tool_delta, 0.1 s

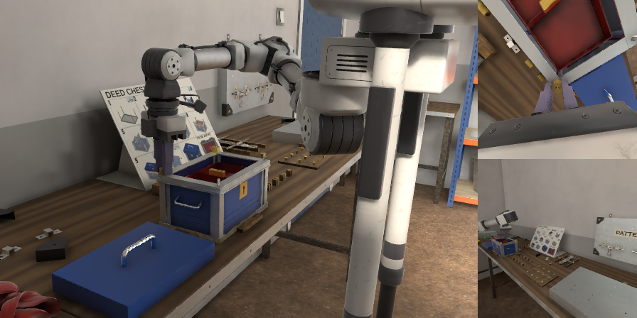R -158 304 952, 0 100 0, 64 0 -77, 19. Base. Camera 445, 1 28 96, 100 -2 0

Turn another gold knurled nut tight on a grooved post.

R500500500500500501514 B500500500
